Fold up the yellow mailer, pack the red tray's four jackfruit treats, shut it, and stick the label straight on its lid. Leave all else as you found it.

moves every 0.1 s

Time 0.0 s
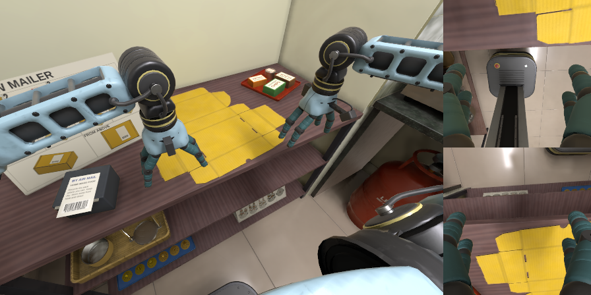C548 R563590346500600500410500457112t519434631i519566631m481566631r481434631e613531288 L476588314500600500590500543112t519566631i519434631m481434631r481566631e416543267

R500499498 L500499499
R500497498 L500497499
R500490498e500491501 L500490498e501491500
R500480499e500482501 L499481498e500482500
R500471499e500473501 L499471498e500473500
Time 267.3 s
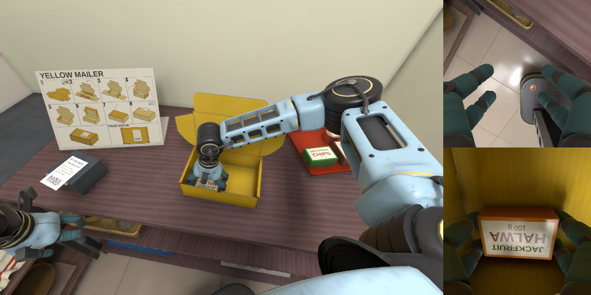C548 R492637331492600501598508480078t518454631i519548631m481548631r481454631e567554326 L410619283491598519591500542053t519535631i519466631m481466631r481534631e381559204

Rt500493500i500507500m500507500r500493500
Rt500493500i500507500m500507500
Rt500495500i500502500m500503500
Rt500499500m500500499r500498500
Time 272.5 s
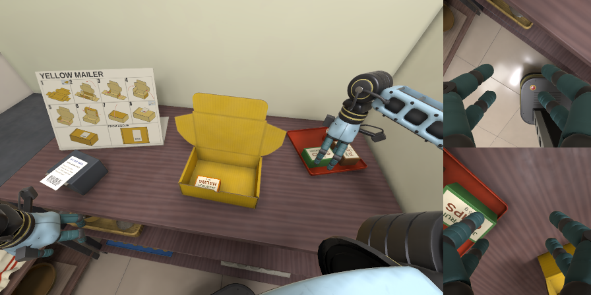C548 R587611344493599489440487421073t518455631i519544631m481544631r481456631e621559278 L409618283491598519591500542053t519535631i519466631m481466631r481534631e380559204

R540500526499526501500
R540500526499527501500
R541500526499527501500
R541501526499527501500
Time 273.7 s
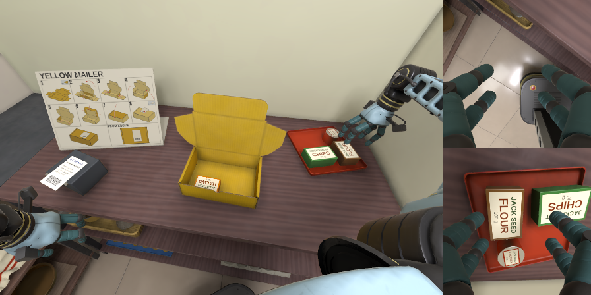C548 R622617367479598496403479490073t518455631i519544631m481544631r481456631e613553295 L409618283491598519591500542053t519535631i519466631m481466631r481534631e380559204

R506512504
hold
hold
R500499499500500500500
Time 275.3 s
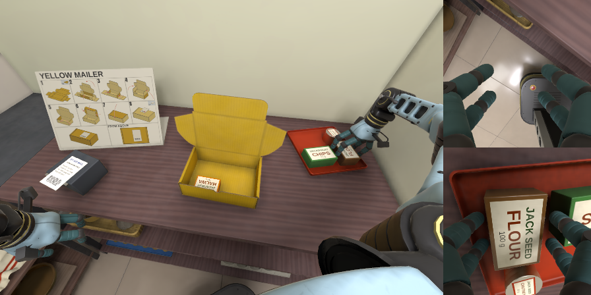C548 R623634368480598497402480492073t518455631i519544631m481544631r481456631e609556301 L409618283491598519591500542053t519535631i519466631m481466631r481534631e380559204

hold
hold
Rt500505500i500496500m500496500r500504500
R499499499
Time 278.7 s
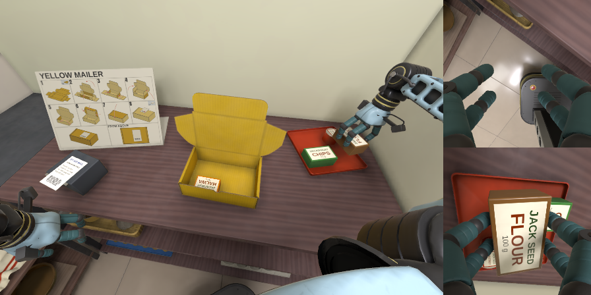C548 R613613361481598493406480472053t518466631i519535631m481534631r481465631e616554290 L409618283491598519591500542053t519535631i519466631m481466631r481534631e380559204

R449490465500478500500e511509473
R447494464500478501500e509509476
R447497464499478501500e506510482
R447497464499478501500
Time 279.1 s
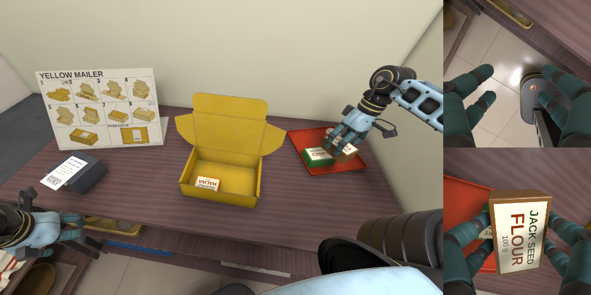C548 R597611350484598490415481451053t518466631i519535631m481534631r481465631e620557281 L409618283491598519591500542053t519535631i519466631m481466631r481534631e380559204

R446498463499478501500
R446498463499478501500
R446498463499478501500
R446498463499478501500
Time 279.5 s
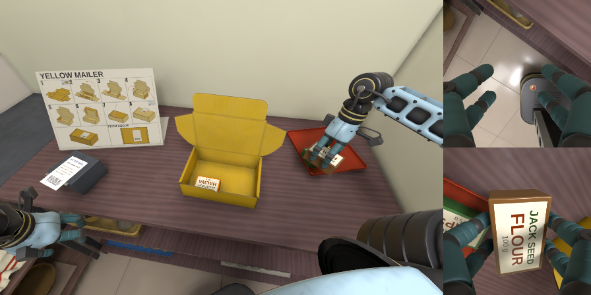C548 R580610339487598486429481433053t518466631i519535631m481534631r481465631e621558278 L409619283491598519591500542053t519535631i519466631m481466631r481534631e380559204

R446498465499478501500
R445498467499478501500
R442498472499478501500
R440498478499478501500
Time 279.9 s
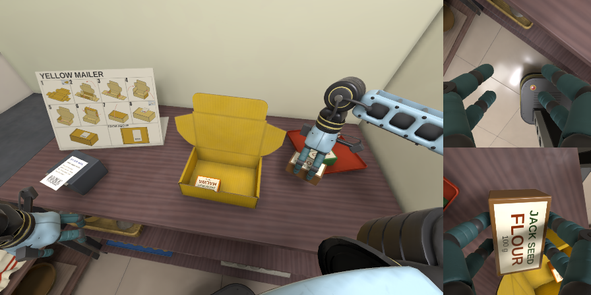C548 R563610330490598483447481418053t518466631i519535631m481534631r481465631e620557281 L409619283491598519591500542053t519535631i519466631m481466631r481534631e380560205

R438498487499478501500
R437498494499478501500
R436499500499478501500
R436500503499479501500e459481556 Le500501500
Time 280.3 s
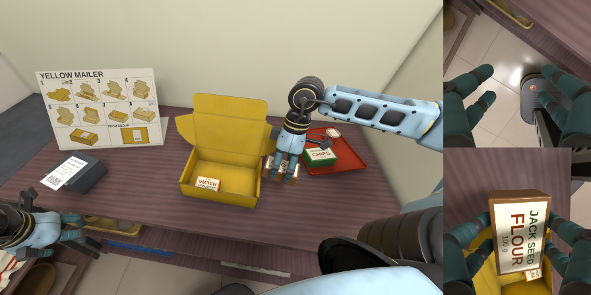C548 R544609328495598481468480408053t518466631i519535631m481534631r481465631e613553296 L409619283491598519591500542053t519535631i519466631m481466631r481534631e380559204

R433503505499483501500e452479555
R432506506499488501500e448482551
R439513505e451489542
R451519503e457495532
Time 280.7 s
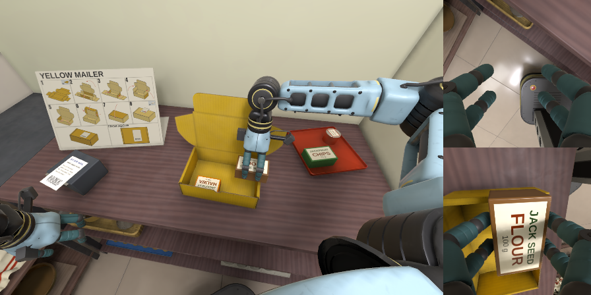C548 R524612330498598479480479404053t518466631i519535631m481534631r481465631e598547312 L410619283491598519591500542053t519535631i519466631m481466631r481534631e381560204

R468517501e473500519
R484511499e487502509
Re496502503
hold
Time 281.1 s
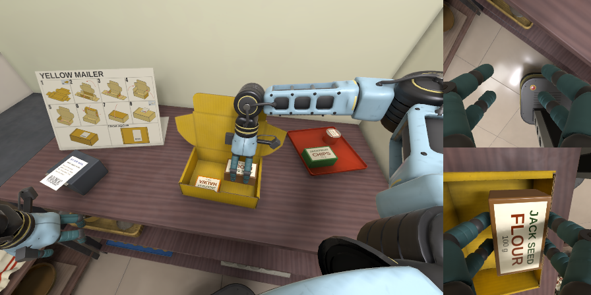C548 R518615331497598479480479404053t518466631i519535631m481534631r481465631e591547317 L410619283491598519591500542053t519535631i519466631m481466631r481534631e381560204

hold
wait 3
R501500500
hold
hold
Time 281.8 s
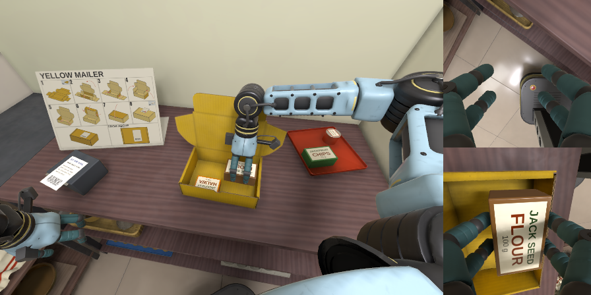C548 R518616331497598479480479404053t518466631i519535631m481534631r481465631e591547317 L410619283491598519591500542053t519535631i519466631m481466631r481534631e381560204

hold
R499505496
R498511494
R498519494
R499524496
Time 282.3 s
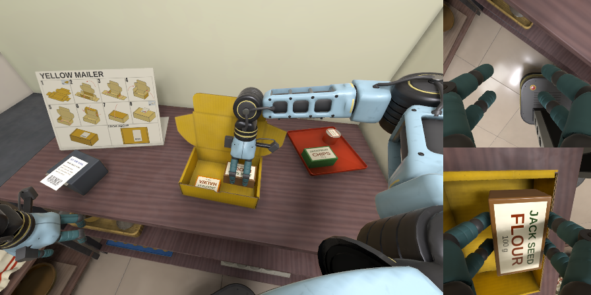C548 R518619330497598479480479404053t518466631i519535631m481534631r481465631e590548317 L410619283491598519591500542053t519535631i519466631m481466631r481534631e381560204

R501527498
R502528500
R503529501
R503529502
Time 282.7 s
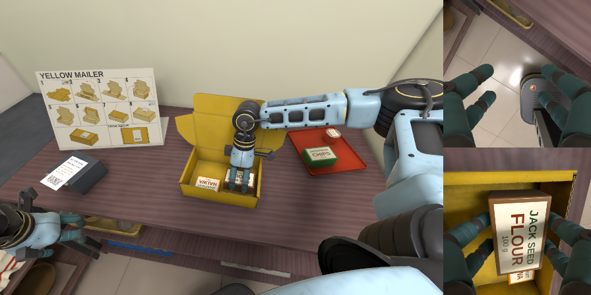C548 R518628330497598479480478404053t518466631i519535631m481534631r481465631e589551318 L410619283491598519591500542053t519535631i519466631m481466631r481534631e381560204

R502526502
R501522502t500506499i500492500m500492499r500509499
R501514501t500502500i500497500m500497500r500503500
Rt500499500i500501500m500501500r500499500
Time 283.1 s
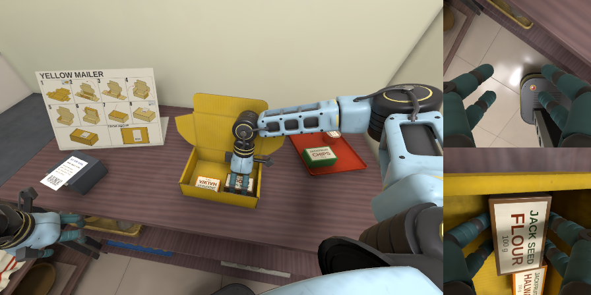C548 R518636330497598479480478404053t518466631i519535631m481535631r481465631e588554319 L410619283491598519591500542053t519535631i519466631m481466631r481534631e381560204

Rt500496500i500503500m500503500r500497500
Rt500495500i500505500m500505500r500495500
Rt500492500i500507500m500507500r500493500
Rt500495500i500505500r500495500
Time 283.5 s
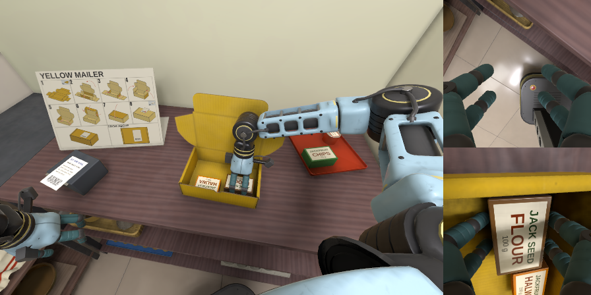C548 R518636331497598479480479404063t518460631i519540631m481539631r481461631e588554319 L410619283491598519591500542053t519535631i519466631m481466631r481534631e381560204

Ri500503500m500503500
hold
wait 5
R500489499
R500479499e503490499 Le500501501
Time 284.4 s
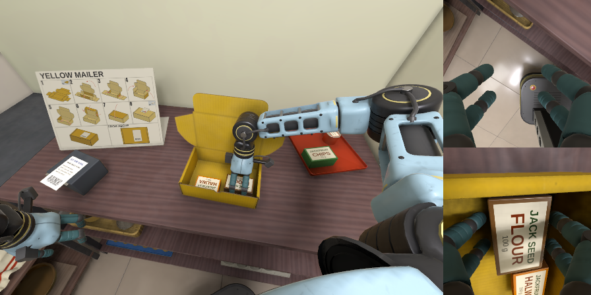C548 R518636330497598479480479404068t518458631i519542631m481542631r481458631e588554319 L410619283491598519591500542053t519535631i519466631m481466631r481534631e381560204

R500470499
R500466499
R501461499
R504457499501501500500
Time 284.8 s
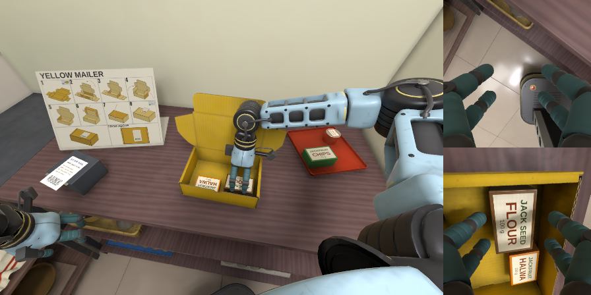C548 R518626331497598479480479404068t518458631i519542631m481542631r481458631e590550318 L410619283491598519591500542053t519535631i519466631m481466631r481534631e381560204

R516454498502505501500
R532456495504510501500m500501500
R550467493505514502500
R563480491506516502500
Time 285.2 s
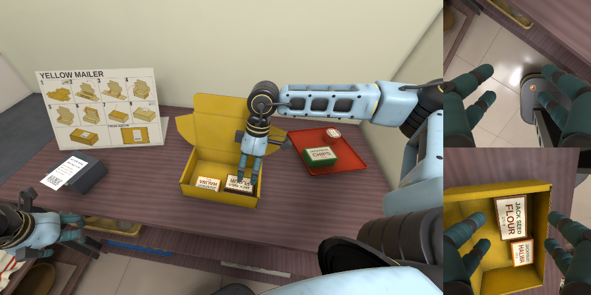C548 R526612330494598483473482405069t518458631i519542631m481542631r481458631e600548310 L410619283491598519591500542053t519535631i519466631m481466631r481534631e381560204

R571491489507517501500
R573497489507517501500
R574501495507518500500
R572502504507518500500e528524433
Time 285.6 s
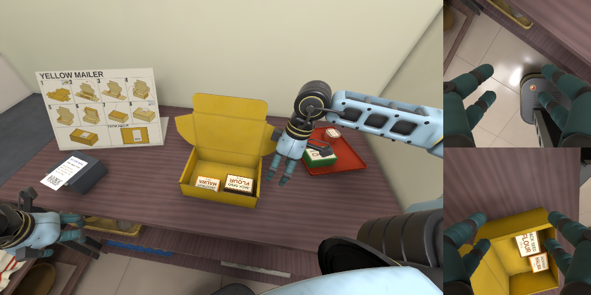C548 R548610328489599493456489411069t518458631i519542631m481543631r481458631e617555288 L409619283491598519591500542053t519535631i519466631m481466631r481534631e380560204

R569503519507518499500e517519449
R563503532507518499500e509514467
R558503542507518498500e504507484
R555502548508518498500e501502495
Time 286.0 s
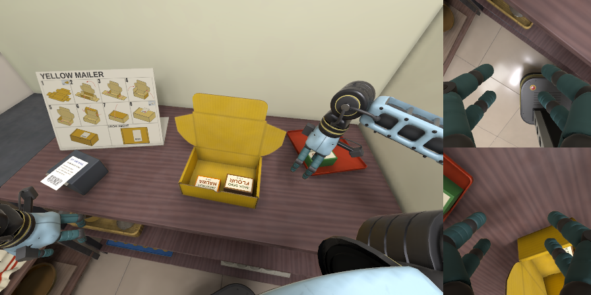C548 R568610336488599503439495421069t518458631i519542631m481543631r481458631e622560275 L409619283491598519591500542053t519535631i519466631m481466631r481534631e380560205

R553502551508518497500e499500504
R553501553508518497500
R552502553508518497500
R552501553508518497500
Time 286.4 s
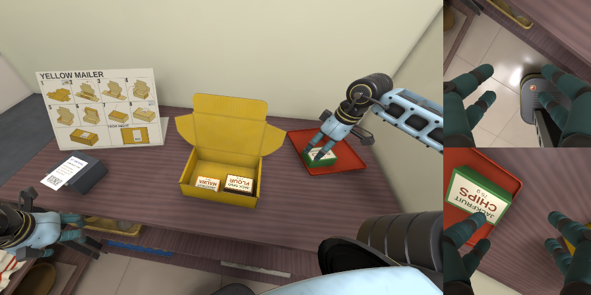C548 R584611353491599512425501434069t518458631i519542631m481543631r481458631e621559277 L409619283491598519591500542053t519535631i519466631m481466631r481534631e380560204

R552501553509518496500
R552501553509518496500
R551501553508518495500
R551502553508518495500
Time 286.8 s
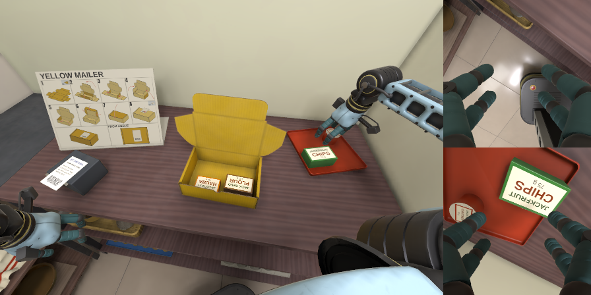C548 R601612370497598521414508450069t518458631i519542631m481543631r481458631e619556284 L409619283491598519591500542053t519535631i519466631m481466631r481534631e380560204

R551504553508518495500
R549508551508518495500
R539517541506514495500
R527524528505510496500
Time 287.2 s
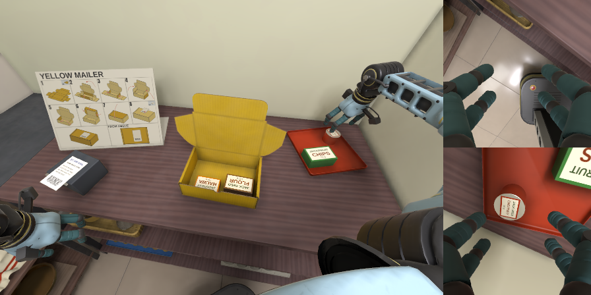C548 R616614387506596527407514468069t518458631i519542631m481543631r481458631e613553295 L409619283491598519591500542053t519535631i519466631m481466631r481534631e380560204

R516521515
R508513506
hold
hold
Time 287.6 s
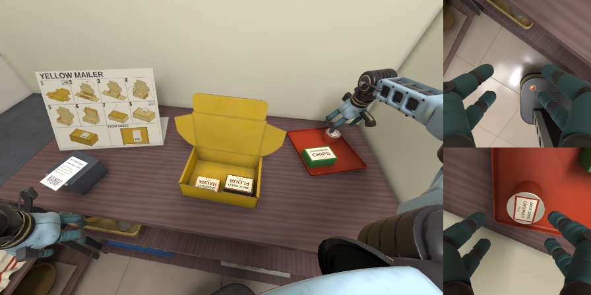C548 R620620391509595529406517472069t518458631i519542631m481543631r481458631e610553299 L409619283491598519591500542053t519535631i519466631m481466631r481534631e380560204

hold
hold
R498505498
R497512497
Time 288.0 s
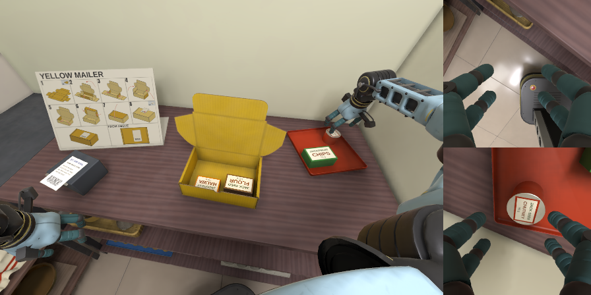C548 R620621391509595529406518472069t518458631i519542631m481543631r481458631e610553299 L409619283491598519591500542053t519535631i519466631m481466631r481534631e380560204

R497520496
R497525496
R498528497
R499529498
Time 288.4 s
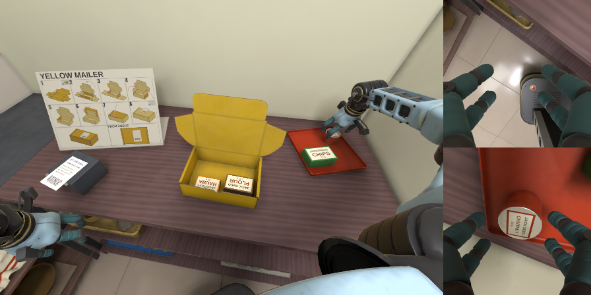C548 R619629390509595529406518472069t518458631i519542631m481543631r481458631e610555300 L409619283491598519591500542053t519535631i519466631m481466631r481534631e380560204

R499526498
R499522498
R500514498
hold
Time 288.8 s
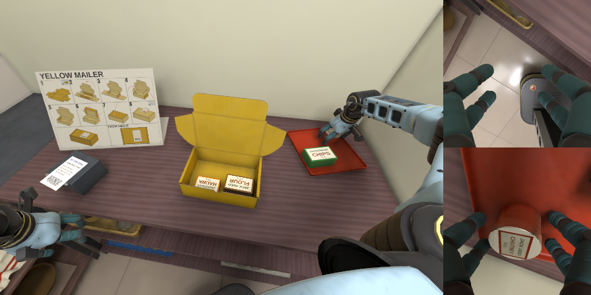C548 R619635390509595529406518472069t518458631i519542631m481543631r481458631e608556302 L409619283491598519591500542053t519535631i519466631m481466631r481534631e380560204

hold
Rt500505500i500495500m500495500r500505500
hold
Rt500505500i500495500m500495500
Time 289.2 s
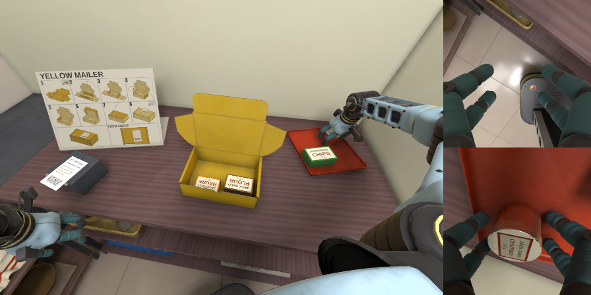C548 R619636390509595529406518472061t518462631i519539631m481539631r481461631e608556302 L409619283491598519591500542053t519535631i519466631m481466631r481534631e380560204

Rt500505500i500495500m500495500r500505500
Rt500505500i500495500m500495500r500505500
Rt500505500i500495500m500495500r500505500
Rt500505500i500495500m500495500r500505500
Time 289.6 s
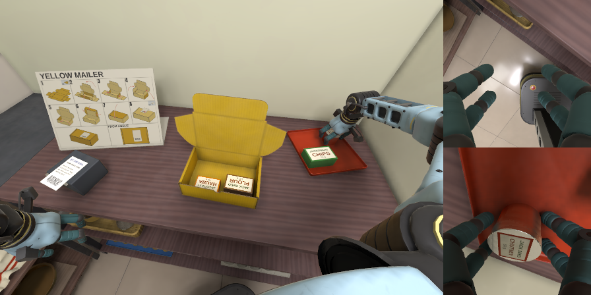C548 R619636390509595529406518472051t518467631i519534631m481534631r481466631e608556302 L409619283491598519591500542053t519535631i519466631m481466631r481534631e380560204

Rt500505500i500495500m500495500r500505500
Rt500505500i500495500m500495500r500505500
Rt500505500i500495500m500495500r500505500
Rt500502500i500501500m500495500r500500499
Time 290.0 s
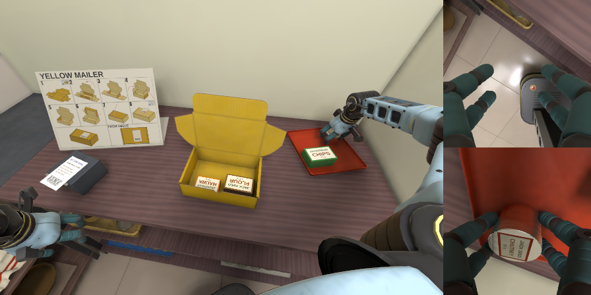C548 R619636390509595529406518472044t518472631i519531631m481530631r481469631e608556302 L409619283491598519591500542053t519535631i519466631m481466631r481534631e380560204

Ri500497499m500497499r500504499
Rt500505499i500491498m500492498r500509498
Rt500508498i500485497m500487497r500515497
Rt500509498i500485497m500486497r500515497
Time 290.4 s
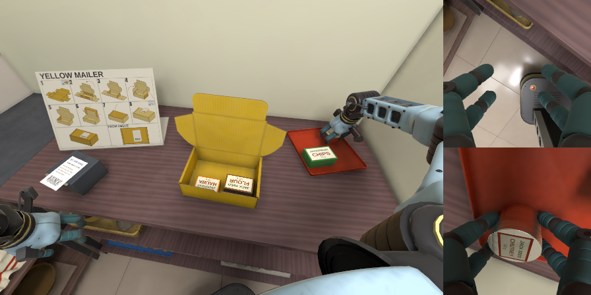C548 R619636390509595529406518472041t519473631i519530631m481529631r481470631e608556302 L409619283491598519591500542053t519535631i519466631m481466631r481534631e380560204

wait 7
R499498499
hold
hold
R499484498
R499469498
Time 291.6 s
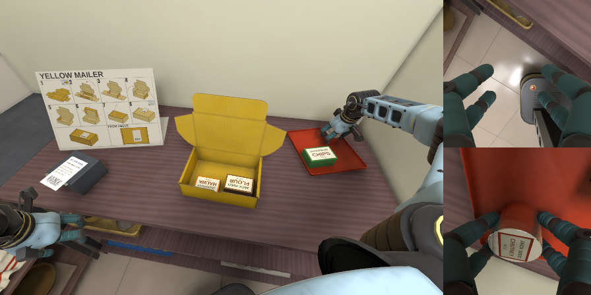C548 R619634390509595529406518472041t519473631i519530631m481529631r481470631e608556302 L409619283491598519591500542053t519535631i519466631m481466631r481534631e380560204

R496451497
R492442493
R479444486
R466453478500499500500
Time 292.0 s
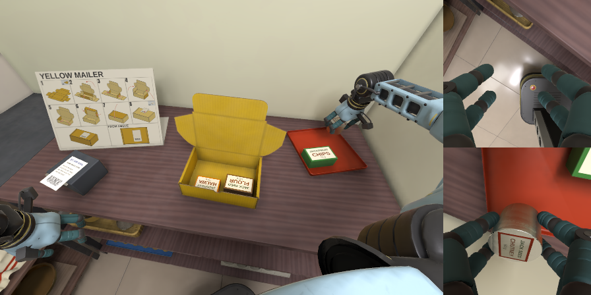C548 R615618388509595530406518472041t519473631i519530631m481529631r481470631e612554296 L409619283491598519591500542053t519535631i519466631m481466631r481534631e380560204

R454468471
R446481467500498500500
R442491464e509507483 Le501500501
R439496463499498500500e506506486
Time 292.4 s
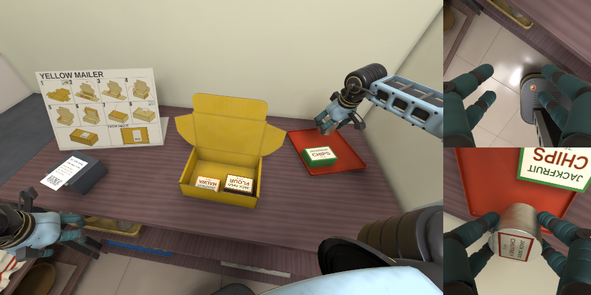C548 R599611378509595530406519471041t519473631i519530631m481529631r481470631e617554289 L409619283491598519591500542053t519535631i519466631m481466631r481534631e380560204

R439497463e504506490
R439498463499498501500e501504496
R445499466
R453499471
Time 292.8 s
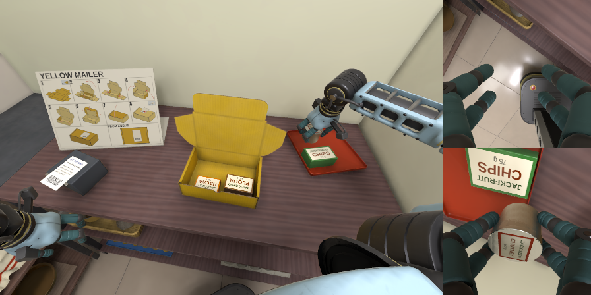C548 R583611368509595530407519470041t519473631i519530631m481529631r481470631e618556286 L409619283491598519591500542053t519535631i519466631m481466631r481534631e380560204

R469499480
R483500488
hold
hold
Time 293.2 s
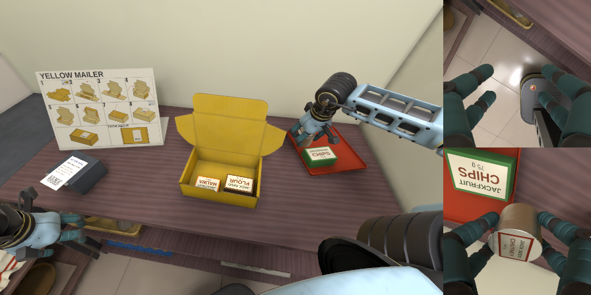C548 R575611363508595530407518469041t519473631i519530631m481529631r481470631e618556287 L409619283491598519591500542053t519535631i519466631m481466631r481534631e380560204

hold
hold
B500501497
B501504488
B502508475
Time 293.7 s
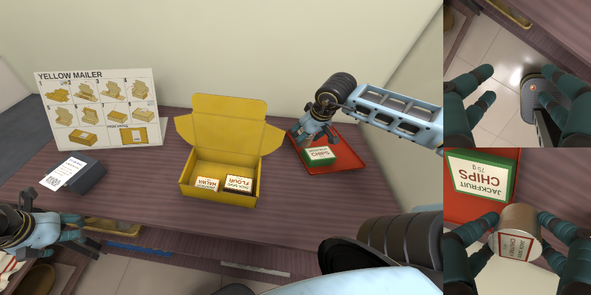C548 R575611363508595529407518469041t519473631i519530631m481529631r481470631e617556287 L409619283491598519591500542053t519535631i519466631m481466631r481534631e380560204

B503513461
B503517449
B504520438
B505522430
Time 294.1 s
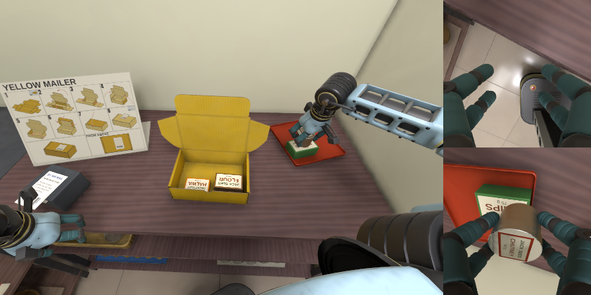C548 R575611363508595529407518469041t519473631i519530631m481529631r481470631e618556287 L409619283491598519591500542053t519535631i519466631m481466631r481534631e380560204

B507524424
B507526421
B507526419
B506525421
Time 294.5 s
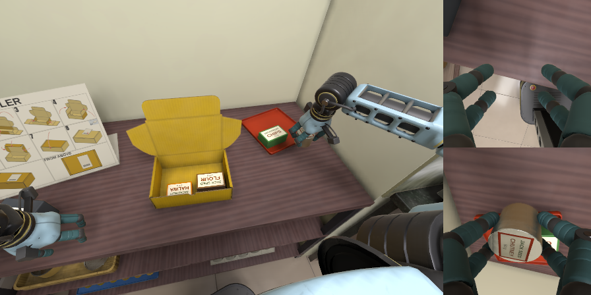C548 R575611363508595529407518469041t519473631i519530631m481529631r481470631e618556287 L409619283491598519591500542053t519535631i519466631m481466631r481534631e380560204

B506524425
B505522432
B504519440
B504515450
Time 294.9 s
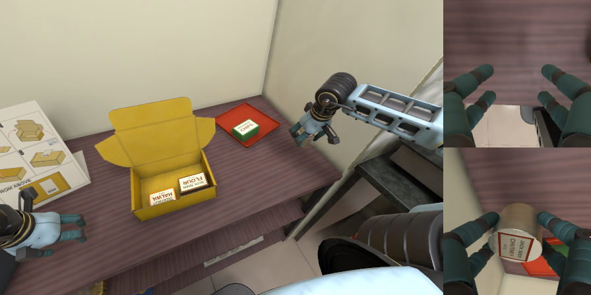C548 R575611363508595529407518469041t519473631i519530631m481529631r481470631e618556285 L410619283491598519591500542053t519535631i519466631m481466631r481534631e379560207

B503512462
B502508476
B500504490
hold
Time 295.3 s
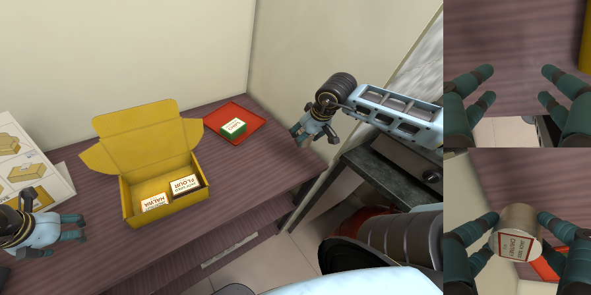C548 R575611363508595529407518469041t519473631i519530631m481529631r481470631e618556287 L410619283491598519591500542053t519535631i519466631m481466631r481534631e381560204

hold
hold
hold
hold
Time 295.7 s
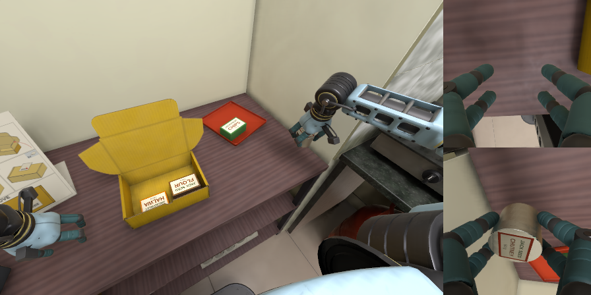C548 R575611363508595529407518469041t519473631i519530631m481529631r481470631e618556287 L409619283491598519591500542053t519535631i519466631m481466631r481534631e380560204

hold
hold
R485499495
R468499492500499499500
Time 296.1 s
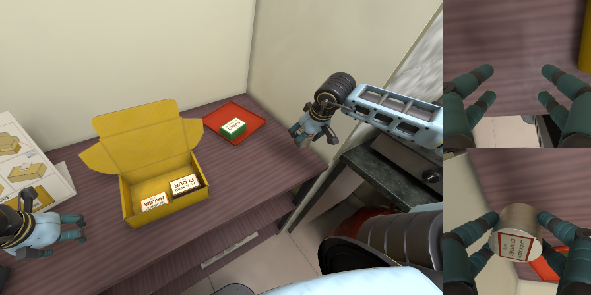C548 R573611363508595529407518469041t519473631i519530631m481529631r481470631e617556287 L409619283491598519591500542053t519535631i519466631m481466631r481534631e380560204

R448498486500498499500
R435497482
R428497479500498500500
R426497478
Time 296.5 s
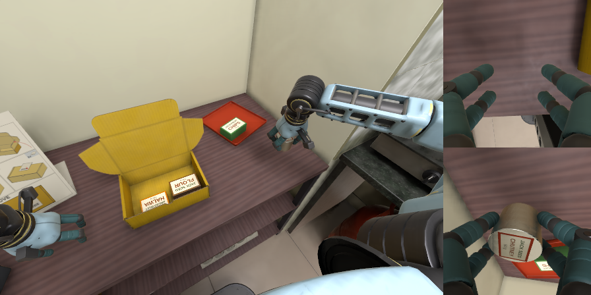C548 R556611359509595530407519468041t519473631i519530631m481529631r481470631e612552296 L409619283491598519591500542053t519535631i519466631m481466631r481534631e380560204

R425498477500498501500e462482544
R425498477
R425497477500498501500
R425497477
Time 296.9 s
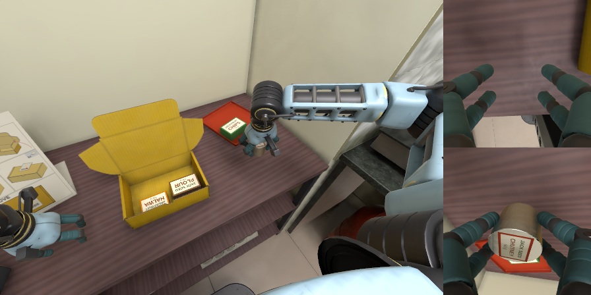C548 R530610351508595530408519466041t519473631i519530631m481529631r481470631e600547310 L410619283491598519591500542053t519535631i519466631m481466631r481534631e380560204

R425497477500498501500
R425498477499498501500e434487533
R425498479
R424498480500498501500
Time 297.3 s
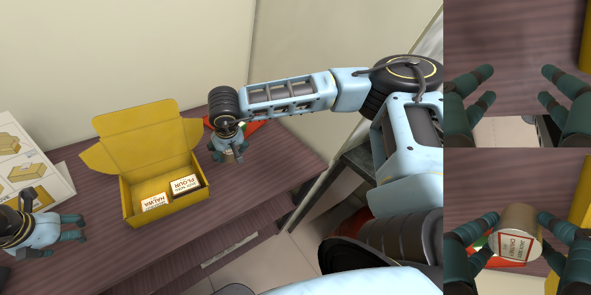C548 R506610344508595530408519464041t519473631i519530631m481529631r481470631e580543322 L410619283491598519591500542053t519535631i519466631m481466631r481534631e381560204

R423499485500498501500
R423501489500498501500
R423503496500498501500
R425506502
